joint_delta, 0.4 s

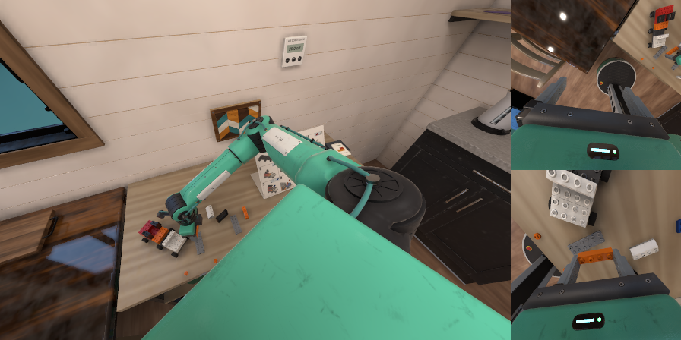R joints 71 27 -109 100 -114 67 30, 486 -85 83, 0 -1 -100, 78 -62 1, 63. L joints 143 78 -122 129 110 -100 50, 391 374 500, 0 0 -100, 0 -100 0, 110. Torso joints 772. Base. Head -46 49. Camera 109 -55 798, 46 -48 -75, -72 -70 0

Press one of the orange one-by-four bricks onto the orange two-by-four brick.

R515376573332573552642487 L500501500501500500501500
